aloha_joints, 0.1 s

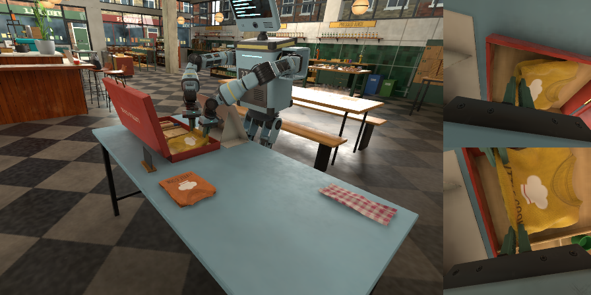R joints 95 15 -124 73 101 -42 -37, 519 -67 83, 9 22 -97, 100 1 9, 7. L joints 96 15 -124 73 -78 43 -37, 516 65 85, 7 -22 -97, 100 0 7, 8. Torso joints 511. Base. Camera 1274 1101 588, -59 -69 -41, -77 64 4
[1.669, 0.255, -2.156, 1.276, -1.354, 0.753, -0.638, 0.07, 1.666, 0.257, -2.159, 1.275, 1.763, -0.740, -0.638, 0.07, 0.511, 0.000, 0.000, 0.000]

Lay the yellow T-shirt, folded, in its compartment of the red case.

[1.649, 0.251, -2.144, 1.258, -1.325, 0.782, -0.663, 0.06, 1.644, 0.259, -2.143, 1.261, 1.791, -0.766, -0.668, 0.07, 0.511, 0.000, 0.000, 0.000]
